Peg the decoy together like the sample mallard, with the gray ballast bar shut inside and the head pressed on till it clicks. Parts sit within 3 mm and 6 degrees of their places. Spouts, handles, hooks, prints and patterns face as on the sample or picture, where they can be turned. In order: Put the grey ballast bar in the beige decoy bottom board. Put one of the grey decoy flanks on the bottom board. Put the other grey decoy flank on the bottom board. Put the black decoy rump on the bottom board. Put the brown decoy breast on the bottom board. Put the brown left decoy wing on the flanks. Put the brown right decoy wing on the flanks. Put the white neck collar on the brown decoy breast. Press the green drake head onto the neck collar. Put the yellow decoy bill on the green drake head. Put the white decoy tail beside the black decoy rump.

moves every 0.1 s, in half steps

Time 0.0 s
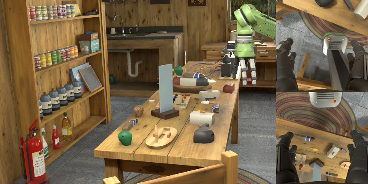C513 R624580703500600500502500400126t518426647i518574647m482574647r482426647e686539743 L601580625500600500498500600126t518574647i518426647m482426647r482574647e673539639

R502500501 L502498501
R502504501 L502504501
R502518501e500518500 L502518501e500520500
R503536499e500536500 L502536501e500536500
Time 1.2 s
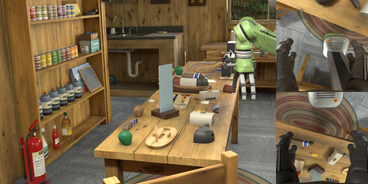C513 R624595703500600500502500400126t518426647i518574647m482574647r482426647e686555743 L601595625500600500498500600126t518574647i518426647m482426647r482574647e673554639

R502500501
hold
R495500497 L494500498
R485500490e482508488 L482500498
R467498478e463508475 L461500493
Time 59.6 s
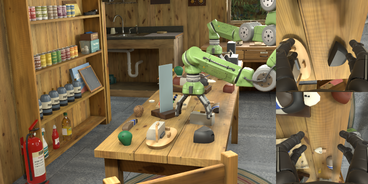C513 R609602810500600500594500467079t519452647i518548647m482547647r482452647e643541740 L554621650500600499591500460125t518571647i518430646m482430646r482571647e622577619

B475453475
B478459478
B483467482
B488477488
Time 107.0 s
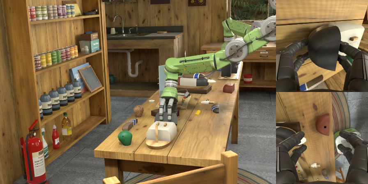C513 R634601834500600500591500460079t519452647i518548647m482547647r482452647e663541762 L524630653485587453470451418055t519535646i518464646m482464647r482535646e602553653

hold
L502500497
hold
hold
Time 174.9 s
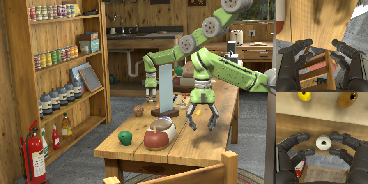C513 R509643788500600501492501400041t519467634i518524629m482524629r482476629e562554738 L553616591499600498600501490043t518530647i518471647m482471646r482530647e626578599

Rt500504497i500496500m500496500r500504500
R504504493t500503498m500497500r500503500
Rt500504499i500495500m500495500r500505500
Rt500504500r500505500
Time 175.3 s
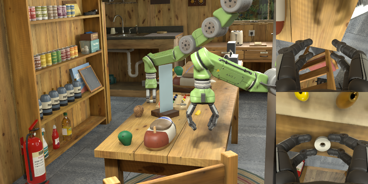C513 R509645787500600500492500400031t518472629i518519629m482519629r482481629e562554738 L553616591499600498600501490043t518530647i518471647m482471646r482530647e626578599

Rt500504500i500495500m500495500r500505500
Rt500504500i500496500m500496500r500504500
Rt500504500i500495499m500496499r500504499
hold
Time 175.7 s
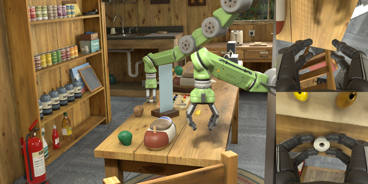C513 R509645787500600500492500400023t518477629i518516629m482515629r482483629e562554738 L553616591499600498600501490043t518530647i518471647m482471646r482530647e626578599

Rr500505499
hold
hold
R504496498
R504490498
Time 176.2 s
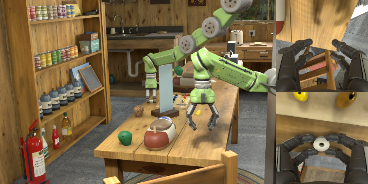C513 R509644787499600500492500400021t518479629i518515630m482514629r482483630e563554738 L553616591499600498600501490043t518530647i518471647m482471646r482530647e626578599

R500478493
R493462481500496500500
R480440455500490500500
R467420427500486500500
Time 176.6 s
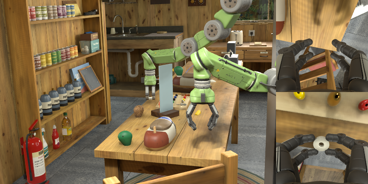C513 R508639785500600500494500400020t518479629i518515630m482514629r482483630e565558733 L553616592499600498600501490043t518530647i518471647m482471646r482530647e626578599

R457404403500482500500
R451398390500478500500
R452402386498476499500
R454414385498476499500
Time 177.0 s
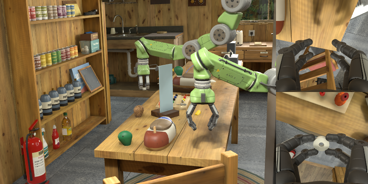C513 R497617761499600501510501401020t518479629i518515630m482514629r482483630e564559721 L553616591499600498600501490043t518530647i518471647m482471646r482530647e626578599

R462440385498476499500
R466464383498476499500
R469484385498476499500
R473494386498476499500
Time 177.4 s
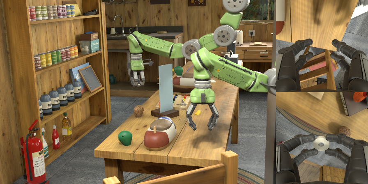C513 R489609737499600501527501404020t518479629i518515630m482514629r482483630e561558711 L553616591499600498600501490043t518530647i518471647m482471646r482530647e626578599

R479498385498476499500
R483498385498476499500e494498455
R488498386499476502500e497498455
R492498386499476502500e499500456
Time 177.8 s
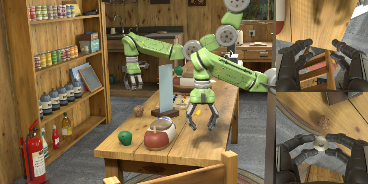C513 R485609713500600501544500410020t518479629i518515630m482514629r482483630e560558701 L553616591499600498600501490043t518530647i518471647m482471646r482530647e626578599

R497498387499476502500e499502456
R500498389498476499500e497500457
R504498387498476499500e499500456
R507498386499478502500e500500457
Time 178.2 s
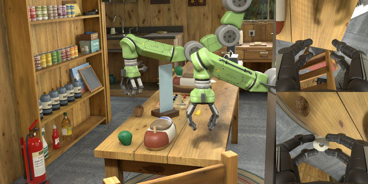C513 R484609689500600500559500419020t518479629i518515630m482514629r482483630e560558692 L553616591499600498600501490043t518530647i518471647m482471646r482530647e626578599

R514498386499478502500
R518496387498476499500
R521496386498476499500
R525498387499476502500
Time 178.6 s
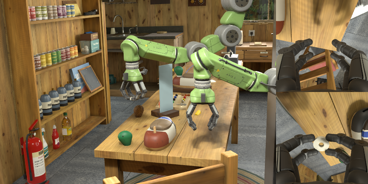C513 R487608665500600500572500430020t518479629i518515630m482514629r482483630e561558682 L553616591499600498600501490043t518530647i518471647m482471646r482530647e626578599

R530500388499476502500
R534498388498476499500
R537498388498478499500
R542498388500478500500
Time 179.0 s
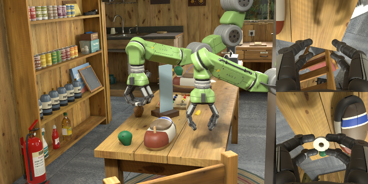C513 R493609641500600500583500444020t518479629i518515630m482514629r482483630e563557672 L553616591499600498600501490043t518530647i518471647m482471646r482530647e626578599

R546498389499476502500
R549500388497476501500
R550510396498478499500
R547520409498482499500
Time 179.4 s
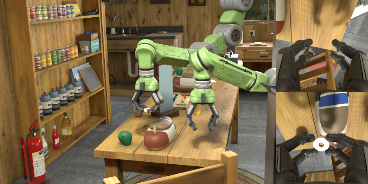C513 R503610618500600500591500459020t518479629i518515630m482514629r482483630e566556662 L553616591499600498600501490043t518530647i518471647m482471646r482530647e626578599

R536538435498488499500
R523548462497492501500
R510540485
R503522499
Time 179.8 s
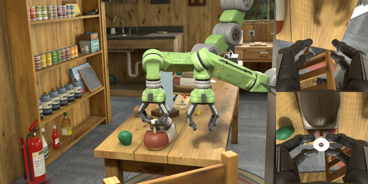C513 R508618608500600500594500465020t518479629i518515630m482514629r482483630e567557657 L553616591499600498600501490043t518530647i518471647m482471646r482530647e626578599

hold
hold
R502498501
hold
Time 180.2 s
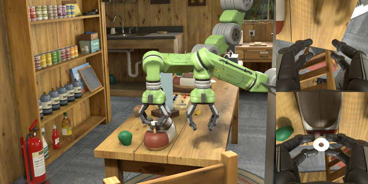C513 R508619608500600499594500465020t518479629i518515630m482514629r482483630e567558658 L553616591499600498600501490043t518530647i518471647m482471646r482530647e626578599

hold
hold
R499498504
hold
hold
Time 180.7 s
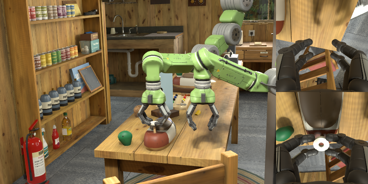C513 R508619608500600499594500465020t518479629i518515630m482514629r482483630e567558658 L553616591499600498600501490043t518530647i518471647m482471646r482530647e626578599

hold
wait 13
R502500501502498501500
R503504499
R503510499
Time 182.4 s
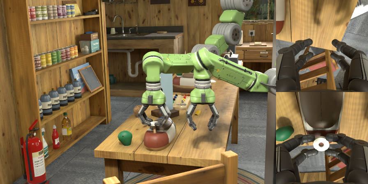C513 R508620608500600500594501466020t518479629i518515630m482514629r482483630e567558658 L553616591499600498600501490043t518530647i518471647m482471646r482530647e626578599

R503514499
R502518501
R502522501
R502522501500500500500
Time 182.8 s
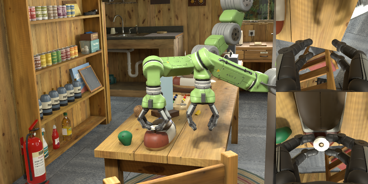C513 R508624608500600500594500466020t518479629i518515630m482514629r482483630e567559657 L553616591499600498600501490043t518530647i518471647m482471646r482530647e626578599

R502522501
R502518501
R502514501
R502508501500500500500
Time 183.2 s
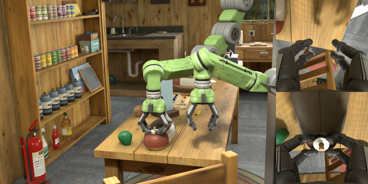C513 R508628608500600500594500466020t518479629i518515630m482514629r482483630e567559657 L553616591499600498600501490043t518530647i518471647m482471646r482530647e626578599

hold
hold
hold
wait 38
L503498495t500504500i500496500m500496500r500504500
